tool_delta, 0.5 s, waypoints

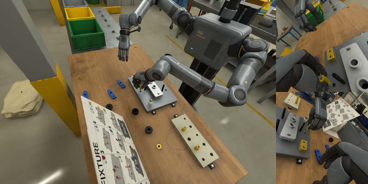R -47 496 727, 0 100 0, -9 0 -100, 40, tips 17 19 124, 26 75 125, 6 75 124, -15 75 121. L 58 542 508, -1 100 0, 70 1 -71, 9, tips 16 -35 123, 25 -62 124, 6 -58 124, -13 -55 121. Base. Camera 626, 5 76 64, 100 -7 0

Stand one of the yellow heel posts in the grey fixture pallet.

R500500500500500500499t500500500i500499500m500500500r500500500 L503497508500500500491t502486495i499508497m500506497r500499500 B500500500
